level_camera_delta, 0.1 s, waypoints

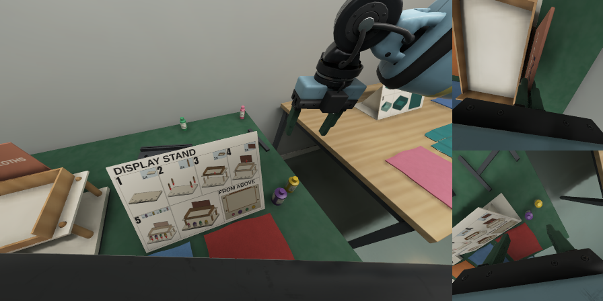R 200 243 291, 0 100 0, 100 0 -2, 76. L -663 305 240, 1 100 0, -34 0 94, 3. Base. Camera 1372, 0 74 67, 100 0 0

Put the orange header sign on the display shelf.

R500501500500500500500 L499486500500500500497 B500500500
